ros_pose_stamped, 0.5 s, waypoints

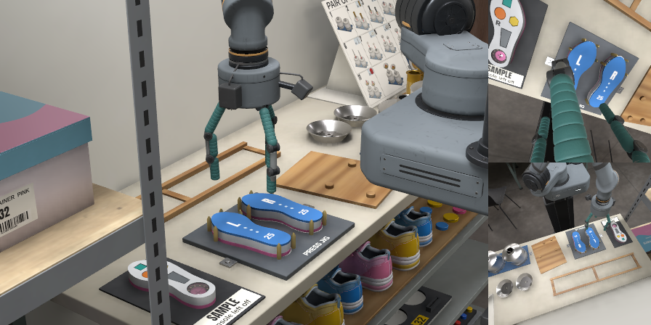R 366 147 153, -1 -1 -100, 92 -40 0, 110. Camera -386 1154 740, 55 -73 -41, -80 -60 -2
pose: {position: {x: 0.3664, y: 0.1473, z: 0.1527}, orientation: {x: 0.835, y: 0.550, z: -0.006, w: 0.002}}
gripper: {position: 0.1100}

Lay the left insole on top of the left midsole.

finished: true
